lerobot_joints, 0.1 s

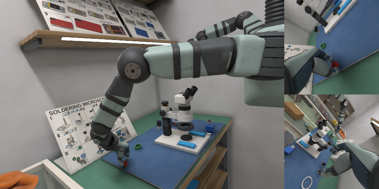R joints 153 42 21 96 18 -60 -99, 471 -238 344, 0 0 -100, 9 100 0, 65, tips 12 1 104, 20 78 106, 6 78 105, -8 34 55. L joints 100 35 11 68 -24 -39 -93, 526 290 31, 0 0 -100, -25 97 0, 10, tips 13 -24 105, 13 -56 106, 5 -37 63, -9 -34 56. Torso joints 779. Base. Camera 41 677 420, 65 -74 -18, -76 -65 -11
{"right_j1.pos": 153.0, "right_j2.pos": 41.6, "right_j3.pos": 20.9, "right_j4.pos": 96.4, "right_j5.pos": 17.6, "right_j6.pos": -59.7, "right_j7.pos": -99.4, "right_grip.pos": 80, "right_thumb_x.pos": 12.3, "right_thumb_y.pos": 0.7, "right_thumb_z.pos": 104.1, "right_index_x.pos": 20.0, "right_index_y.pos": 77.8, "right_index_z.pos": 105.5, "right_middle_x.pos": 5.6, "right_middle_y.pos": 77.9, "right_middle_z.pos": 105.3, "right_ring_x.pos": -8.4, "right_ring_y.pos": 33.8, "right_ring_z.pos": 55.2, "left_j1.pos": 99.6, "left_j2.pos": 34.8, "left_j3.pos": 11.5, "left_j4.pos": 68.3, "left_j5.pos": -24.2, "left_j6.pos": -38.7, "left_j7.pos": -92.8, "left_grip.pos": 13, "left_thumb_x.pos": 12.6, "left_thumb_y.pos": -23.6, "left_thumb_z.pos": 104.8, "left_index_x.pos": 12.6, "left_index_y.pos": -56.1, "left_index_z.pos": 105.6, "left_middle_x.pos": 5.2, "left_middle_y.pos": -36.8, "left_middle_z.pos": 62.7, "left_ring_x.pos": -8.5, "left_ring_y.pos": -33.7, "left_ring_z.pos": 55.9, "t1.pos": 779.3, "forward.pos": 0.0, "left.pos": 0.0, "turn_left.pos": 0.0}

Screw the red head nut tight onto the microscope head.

{"right_j1.pos": 153.0, "right_j2.pos": 41.6, "right_j3.pos": 20.8, "right_j4.pos": 96.4, "right_j5.pos": 17.6, "right_j6.pos": -59.7, "right_j7.pos": -99.4, "right_grip.pos": 80, "right_thumb_x.pos": 12.3, "right_thumb_y.pos": 1.0, "right_thumb_z.pos": 104.1, "right_index_x.pos": 20.1, "right_index_y.pos": 77.6, "right_index_z.pos": 105.6, "right_middle_x.pos": 5.7, "right_middle_y.pos": 78.5, "right_middle_z.pos": 105.3, "right_ring_x.pos": -8.4, "right_ring_y.pos": 33.8, "right_ring_z.pos": 55.3, "left_j1.pos": 99.6, "left_j2.pos": 34.8, "left_j3.pos": 11.5, "left_j4.pos": 68.3, "left_j5.pos": -24.2, "left_j6.pos": -38.7, "left_j7.pos": -92.8, "left_grip.pos": 0, "left_thumb_x.pos": 13.7, "left_thumb_y.pos": -34.9, "left_thumb_z.pos": 101.3, "left_index_x.pos": 14.6, "left_index_y.pos": -46.0, "left_index_z.pos": 102.7, "left_middle_x.pos": 5.2, "left_middle_y.pos": -36.8, "left_middle_z.pos": 59.7, "left_ring_x.pos": -8.5, "left_ring_y.pos": -33.7, "left_ring_z.pos": 52.9, "t1.pos": 779.3, "forward.pos": 0.1, "left.pos": 0.0, "turn_left.pos": 0.0}
